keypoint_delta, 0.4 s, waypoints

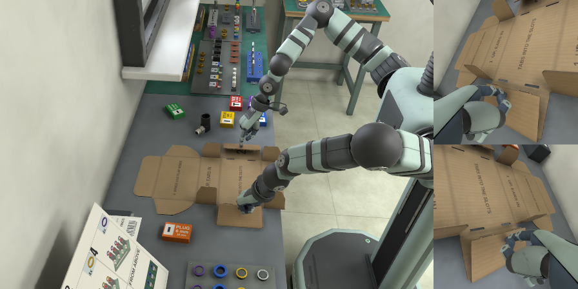R 154 885 1064, 23 97 10, -88 26 -40, 0, tips 27 65 79, 23 91 103, 5 34 54, -8 32 50. L 134 893 727, 21 97 -12, 82 -25 -51, 0, tips 27 -65 79, 24 -91 102, 4 -34 54, -8 -32 50. Base. Camera 936, 2 66 76, 100 -3 0

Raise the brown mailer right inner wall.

R488448443499499499499499500t500500500i500500500m500500500r500500500 L537420501502499497502499497i500500500m500500500r500500500 B500500500
